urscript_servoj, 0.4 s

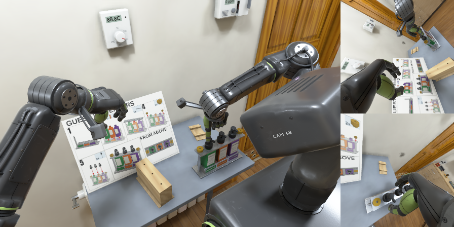R joints 124 24 -107 120 92 -101 136, 402 -110 1105, -1 0 -100, 68 -73 -1, 58, tips 15 11 124, 23 83 125, 7 83 125, -10 40 66, -22 39 59. L joints 118 67 -78 109 113 -70 -29, 442 223 1268, 43 0 -90, -30 94 -14, 31, tips 15 -24 124, 24 -70 125, 6 -70 125, -10 -40 66, -21 -39 60. Torso joints 451. Base. Camera -63 295 1625, 73 -37 -58, -48 -87 -4
servoj([2.1707, 0.4127, -1.8627, 2.0908, 1.6014, -1.7556, 2.3758]) # right
rq_move(102) # right
set_thumb([0.015, 0.011, 0.124]) # right
set_index([0.023, 0.083, 0.125]) # right
set_middle([0.007, 0.083, 0.125]) # right
set_ring([-0.010, 0.040, 0.066]) # right
set_little([-0.022, 0.039, 0.059]) # right
servoj([2.0561, 1.1635, -1.3625, 1.8962, 1.9658, -1.2289, -0.5090]) # left
rq_move(173) # left
set_thumb([0.015, -0.024, 0.124]) # left
set_index([0.024, -0.070, 0.125]) # left
set_middle([0.006, -0.070, 0.125]) # left
set_ring([-0.010, -0.040, 0.066]) # left
set_little([-0.021, -0.039, 0.060]) # left
set_torso([0.451])
set_base([0.000, 0.000, 0.0000])

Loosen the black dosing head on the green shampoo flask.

servoj([2.1431, 0.4070, -1.8789, 2.1118, 1.5743, -1.7415, 2.4061]) # right
set_thumb([0.015, 0.010, 0.124]) # right
set_middle([0.007, 0.084, 0.125]) # right
servoj([2.0557, 1.1643, -1.3625, 1.8958, 1.9662, -1.2287, -0.5102]) # left
rq_move(171) # left
set_index([0.023, -0.070, 0.125]) # left
set_middle([0.006, -0.069, 0.125]) # left
set_little([-0.021, -0.040, 0.059]) # left
set_base([0.000, 0.000, -0.0001])
